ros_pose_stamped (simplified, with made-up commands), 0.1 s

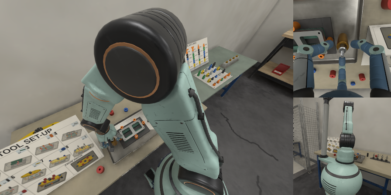R 314 212 84, 2 -2 -100, 56 83 0, 45, tips 0 -31 146, 26 15 146, -26 15 147. Base. Camera 35 166 694, 53 -37 -77, -57 -82 0
pose: {position: {x: 0.3142, y: 0.2118, z: 0.0839}, orientation: {x: 0.293, y: 0.956, z: -0.005, w: 0.014}}
gripper: {position: 0.0445}
thumb: {thumb_x: 0.0000, thumb_y: -0.0306, thumb_z: 0.1465}
index: {index_x: 0.0260, index_y: 0.0153, index_z: 0.1465}
middle: {middle_x: -0.0260, middle_y: 0.0150, middle_z: 0.1467}
base: {forward: 0.0000, left: 0.0000, turn_left: 0.000}

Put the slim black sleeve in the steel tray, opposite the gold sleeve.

pose: {position: {x: 0.3160, y: 0.2007, z: 0.1233}, orientation: {x: 0.299, y: 0.954, z: -0.006, w: 0.015}}
gripper: {position: 0.0406}
thumb: {thumb_x: 0.0000, thumb_y: -0.0274, thumb_z: 0.1459}
index: {index_x: 0.0228, index_y: 0.0126, index_z: 0.1454}
middle: {middle_x: -0.0229, middle_y: 0.0133, middle_z: 0.1457}
base: {forward: -0.0001, left: 0.0000, turn_left: 0.000}
